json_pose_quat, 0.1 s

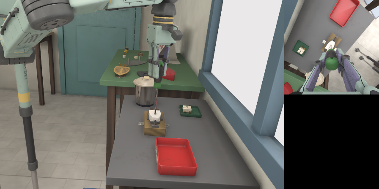R 683 142 920, 0 0 -100, -60 -80 0, 28. Base. Camera 879 -623 1123, -29 89 -35, 94 33 6
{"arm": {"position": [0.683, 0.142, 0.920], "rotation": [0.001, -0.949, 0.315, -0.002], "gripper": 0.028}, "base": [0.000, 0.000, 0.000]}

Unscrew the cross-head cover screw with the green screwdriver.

{"arm": {"position": [0.682, 0.142, 0.916], "rotation": [0.001, -0.949, 0.314, -0.002], "gripper": 0.019}}
